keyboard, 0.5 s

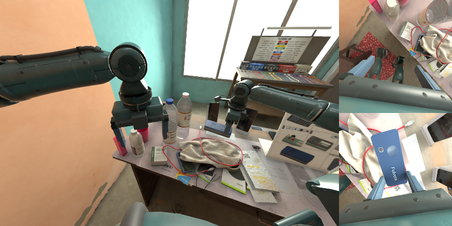R 289 394 415, -1 100 1, 49 0 87, 57. L -73 257 227, 0 100 0, 97 0 24, 110. Base. Head -14 36. Camera 531, 0 59 81, 100 0 0

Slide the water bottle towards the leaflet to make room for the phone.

R> x12 B -128 22 -3.3
